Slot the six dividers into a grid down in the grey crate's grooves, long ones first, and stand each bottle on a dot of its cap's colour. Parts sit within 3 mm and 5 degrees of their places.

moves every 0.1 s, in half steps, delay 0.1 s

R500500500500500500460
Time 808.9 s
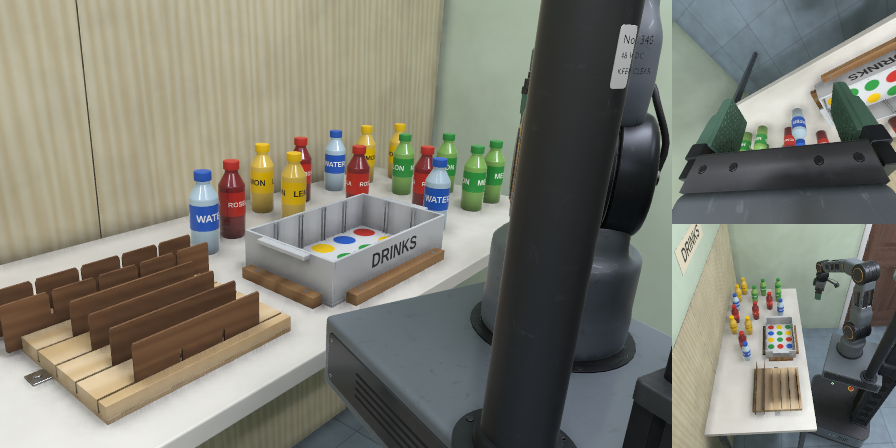C519 R586534467500600500411500454094e561451393

R483504497500504500460
R459510492500508500460
R428516486500514500500
R406522480500520500460
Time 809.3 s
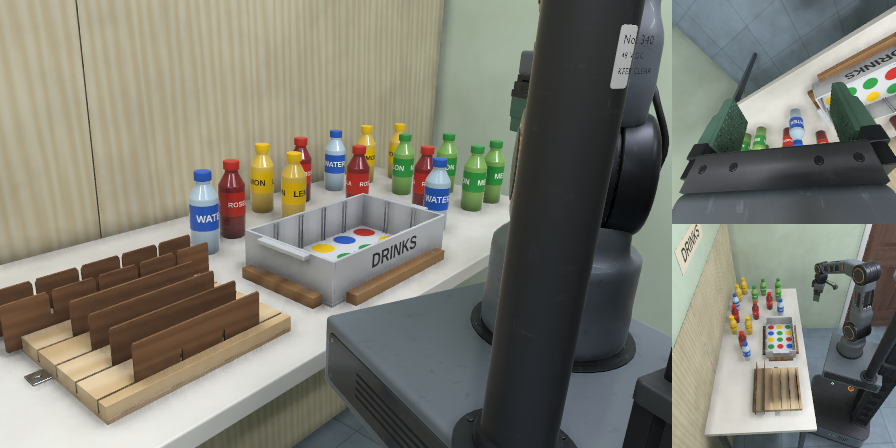C519 R580535466501600500409500458087e560451392

R394526477500522500460
R390526478499522501460
R389526477500524503467
R389526477501524501500
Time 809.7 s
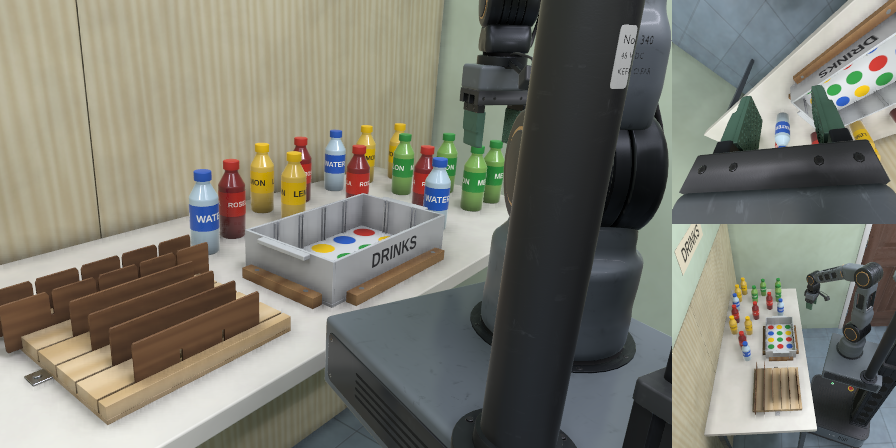C519 R558541461501600499404501473051e557451387

R389526477500524500500
R389526480499522501500
R390528478500522503500
R389528477500524503500
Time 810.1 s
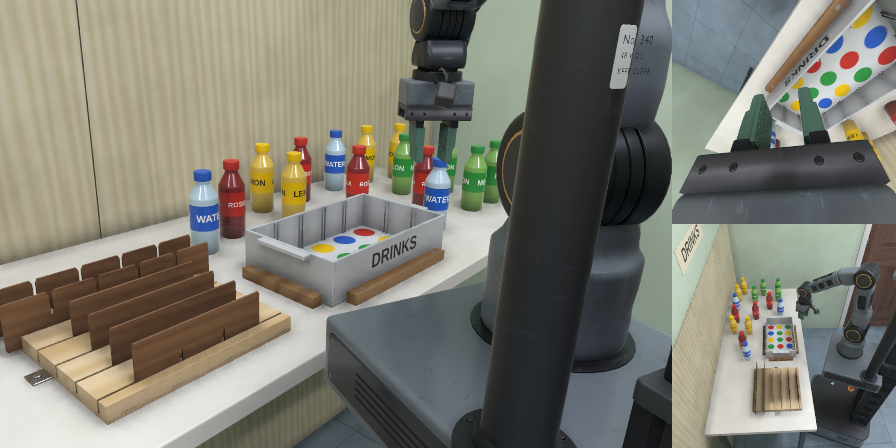C519 R534546457501600500401501489032e554451388

R389526477499524501500
R387526478499524501500
R387526478500524503500
R389526477501522501500
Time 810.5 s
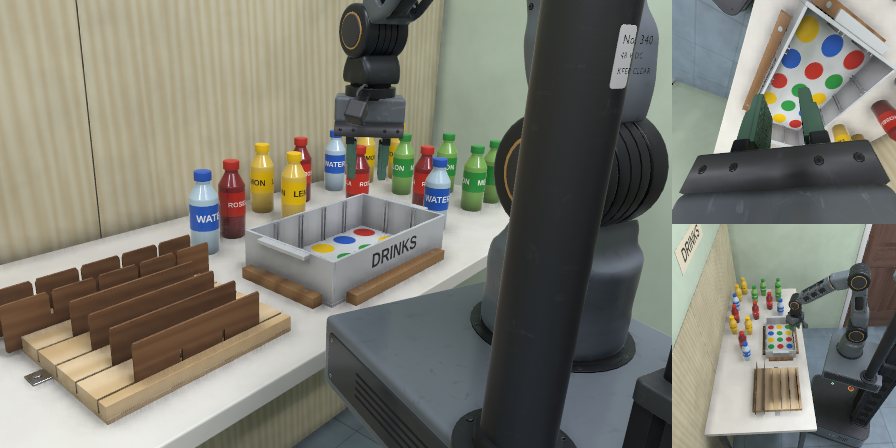C519 R511552452501600500400501507032e548452393

R390526478500522500500
R389526480499524501500
R389526480500524503500
R389526477500522503500
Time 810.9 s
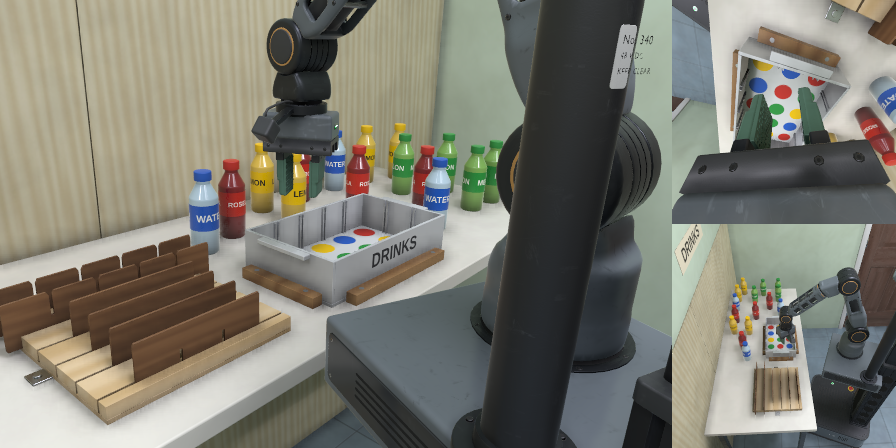C519 R487558447501600500403501524032e537455399

R389526477500522503500
R387528478500524500500
R387528478500524500500
R387526478499524501500
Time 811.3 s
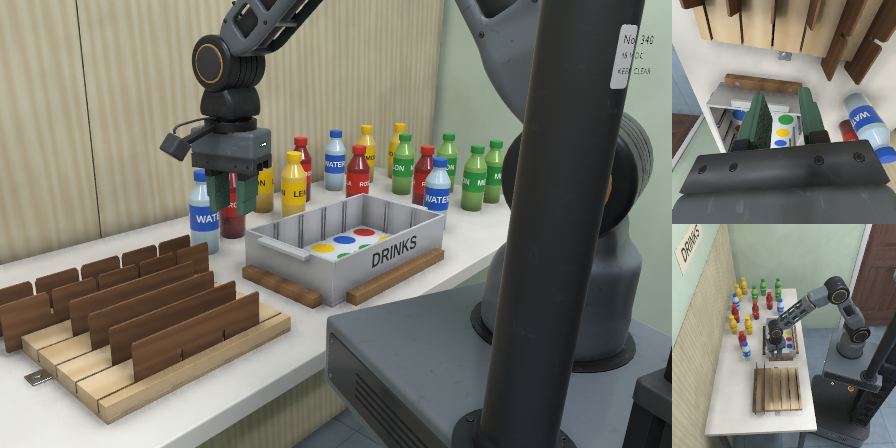C519 R464563442501600500408501540032e522462403

R387526478500524503500
R389526480501522501500
R389528480501522501500
R390528478499524501500
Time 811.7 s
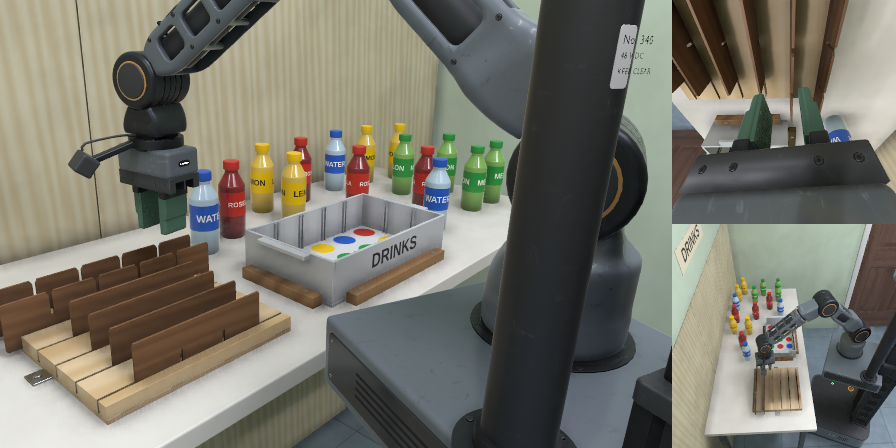C519 R440569437501600500416500555032e507473404

R407530482499520501500
R432528488500514500500
R460520494501508501500
R484510498
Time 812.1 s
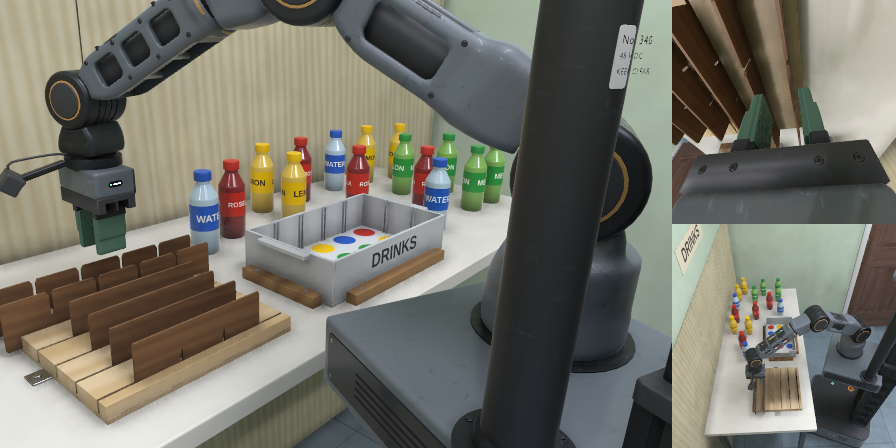C519 R423575433501600500424501565032e493489404

hold
R500500500
R499500501499500501484
R500512506
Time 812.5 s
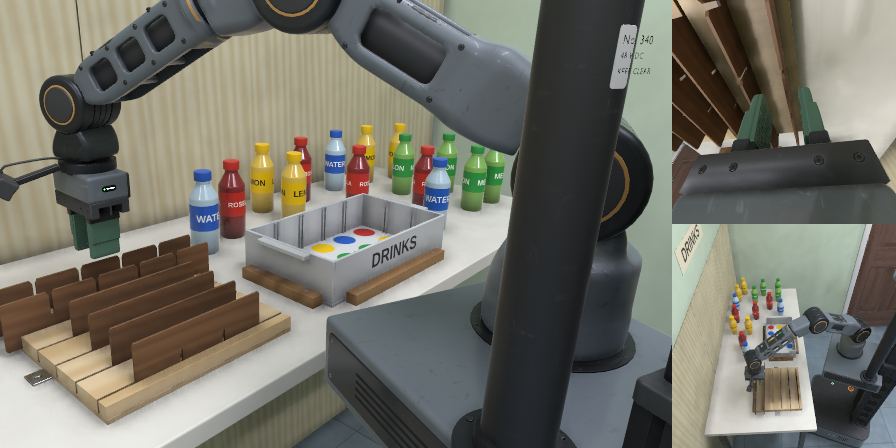C519 R422575433500600500425500566032e493489404

R501532510
R501550510
R500562506
R501548501501500499500
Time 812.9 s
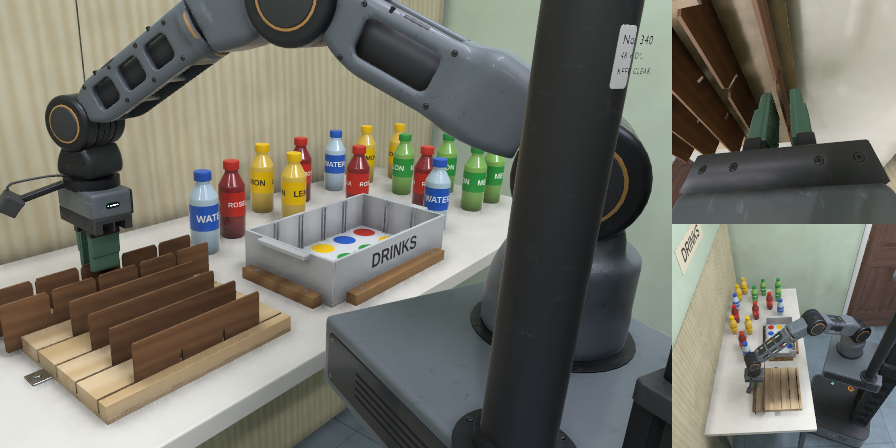C519 R422583435500600500425500566016e492493406

R500522500
R500502500500500500500
R500498500499500501484
hold
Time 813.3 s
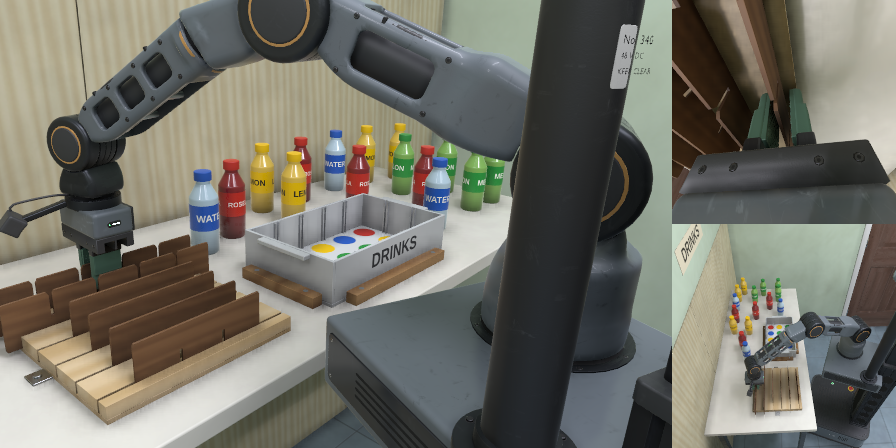C519 R422588435500600500425500566016e490496406

R500500500500500500500
hold
hold
hold
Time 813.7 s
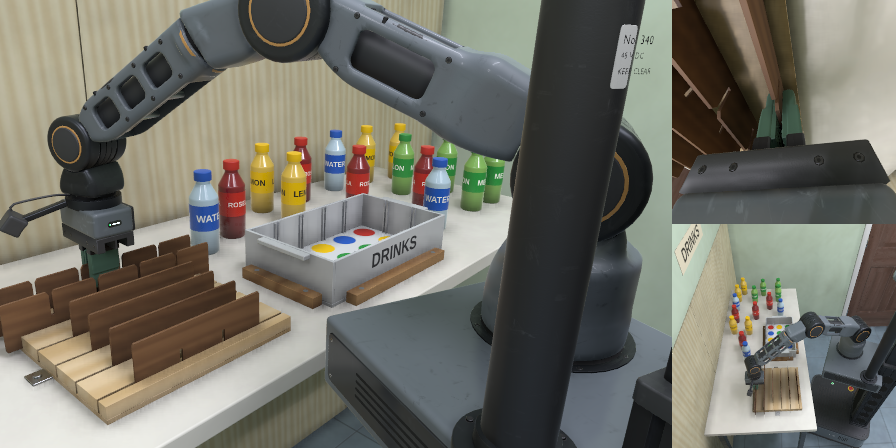C519 R422588435500600500425500566003e490496406

hold
R500484503
R500458503
R514440509
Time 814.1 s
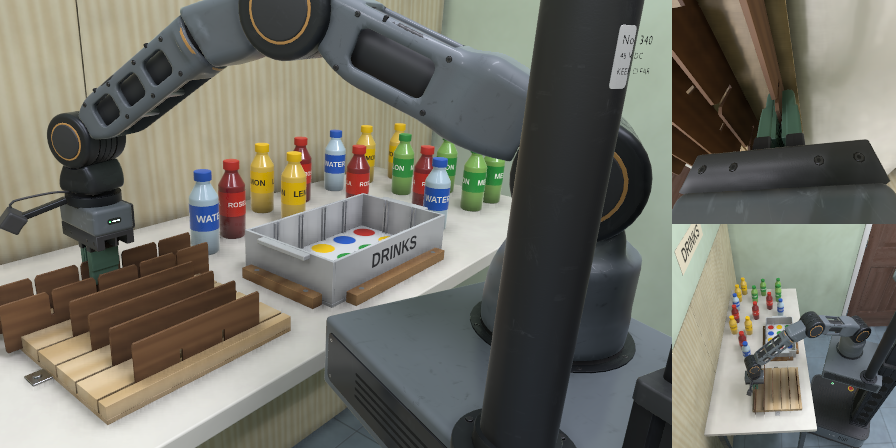C519 R422584435501600499425501566003e491494406

R535440522
R560448536
R581456549
R592466555
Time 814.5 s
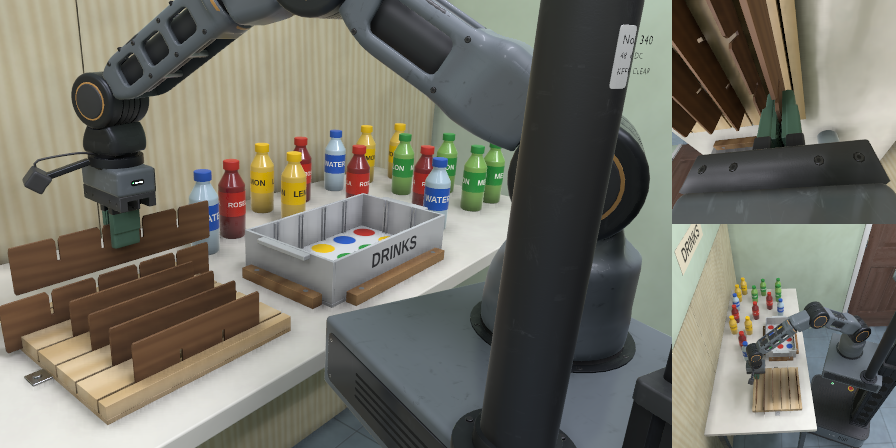C519 R431574441500600500424500566003e497486407

R597474557
R595482558
R597488560
R598492561
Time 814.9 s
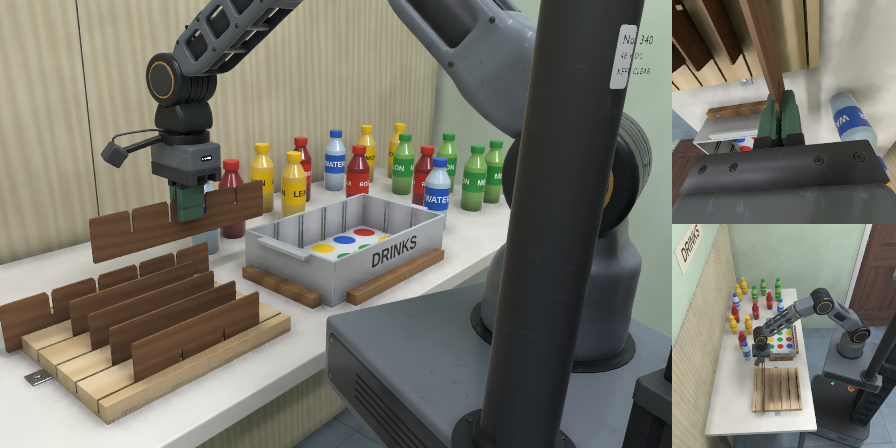C519 R452569453500600500425500566003e509475411

R599494560
R599494560
R597496560
R597496560
